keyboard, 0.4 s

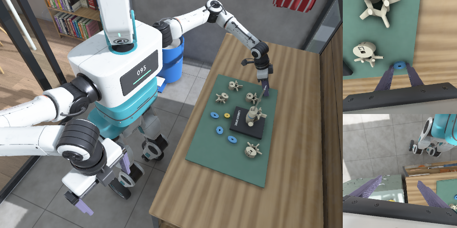R -160 609 209, 0 100 0, 60 0 80, 128. L 533 864 837, 42 90 -13, 29 0 96, 45. Base. Camera 889, 2 79 61, 100 -2 0

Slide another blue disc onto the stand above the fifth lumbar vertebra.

L> a2 r25 s2 x7
